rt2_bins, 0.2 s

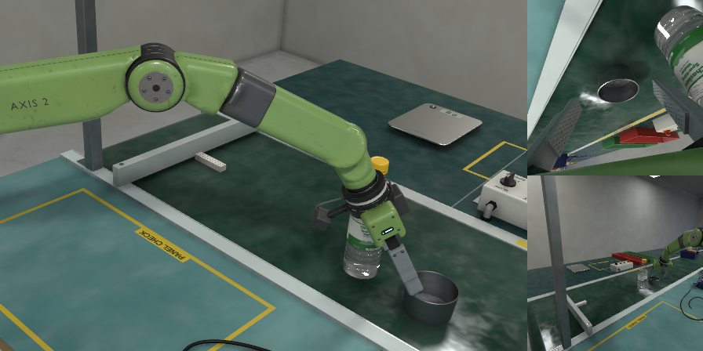R 692 76 96, 50 5 -87, -11 99 0, 104. Camera 383 -752 698, 9 87 -48, 100 -6 7

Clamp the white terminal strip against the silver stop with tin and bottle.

0 138 129 119 128 114 128 1
